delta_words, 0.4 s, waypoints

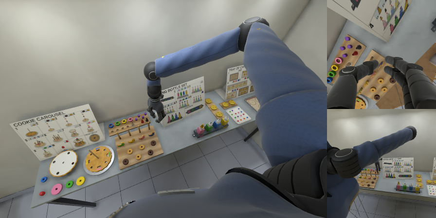R -48 715 514, 0 100 -1, 81 0 -59, 15, tips 0 -19 177, 15 18 178, -15 18 178. Base. Head -15 50. Camera 890, 0 77 64, 100 0 0

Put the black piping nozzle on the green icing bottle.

R left 80 down 43 away 59 tipaway 0 open 1t500500500i500501500m500500500 B500500500 E501500
